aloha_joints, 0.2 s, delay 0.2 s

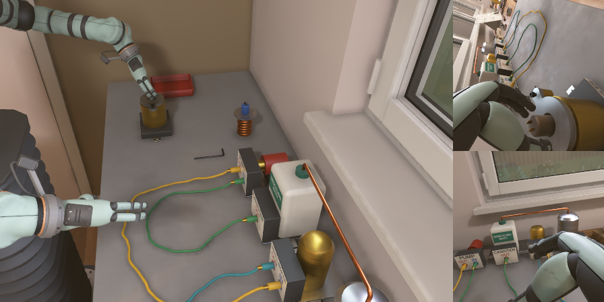R joints -13 39 1 138 50 -59 87, 383 -240 245, 36 70 -62, 89 -45 2, 81, tips 13 -10 103, 18 89 104, 3 90 105. L joints 14 62 -22 98 101 -55 -60, 458 339 137, 40 10 -91, -22 97 1, 42, tips 13 -12 105, 20 -66 105, 5 -67 105. Torso joints 310. Base. Camera 473 -740 751, 16 76 -63, 98 -20 1
[0.247, 1.087, -0.383, 1.708, 1.769, -0.967, -1.053, 0.52, 0.013, -0.012, 0.105, 0.020, -0.066, 0.105, 0.005, -0.067, 0.105, -0.235, 0.675, 0.015, 2.403, 0.870, -1.028, 1.524, 1.00, 0.013, -0.010, 0.103, 0.018, 0.089, 0.104, 0.003, 0.090, 0.105, 0.310, 0.000, 0.000, 0.000]

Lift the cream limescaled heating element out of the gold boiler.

[0.243, 1.069, -0.389, 1.689, 1.760, -0.958, -1.074, 0.50, 0.013, -0.014, 0.105, 0.020, -0.065, 0.105, 0.005, -0.065, 0.105, -0.235, 0.675, 0.015, 2.403, 0.870, -1.028, 1.524, 1.00, 0.013, -0.010, 0.103, 0.018, 0.089, 0.104, 0.003, 0.090, 0.105, 0.310, 0.000, 0.000, 0.000]
